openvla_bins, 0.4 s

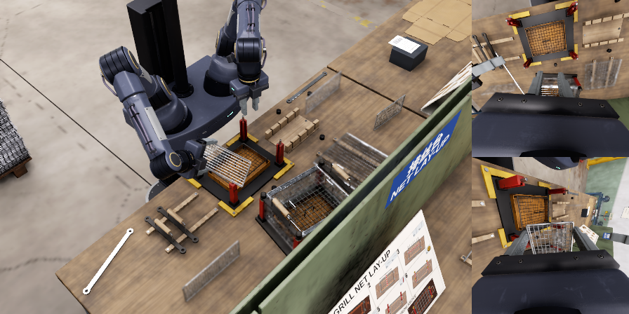R -87 -4 1612, 49 -12 86, 31 -90 -30, 90. L 43 -152 1586, 3 66 75, 86 -40 32, 30. Base. Camera 1430, -4 -66 -75

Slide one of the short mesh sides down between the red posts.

150 95 148 165 173 132 187 128 128 128 128 128 128 69 128 128 128
